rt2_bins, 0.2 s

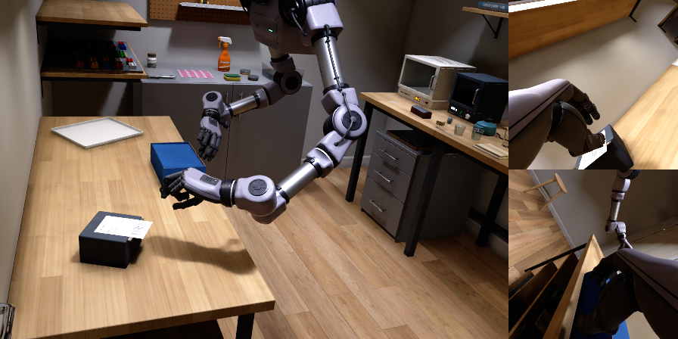R 246 -19 872, 46 30 -83, -9 95 29, 60, tips 15 9 124, 24 84 125, 5 84 125, -11 40 66, -27 38 59. L 446 431 955, 62 -36 -70, -57 40 -72, 22, tips 15 -28 124, 22 -65 125, 5 -65 125, -11 -40 66, -27 -38 59. Base. Camera 652 1407 1485, -36 -84 -40, -93 34 11

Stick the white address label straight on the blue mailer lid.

0 128 128 128 128 128 128 97 128 128 128 128 128 128 128 128 128 128 128 128 128 128 128 139 158 124 121 128 145 186 128 129 128 128 127 129 128 127 128 128 128 128 128 128 128 128 128 128
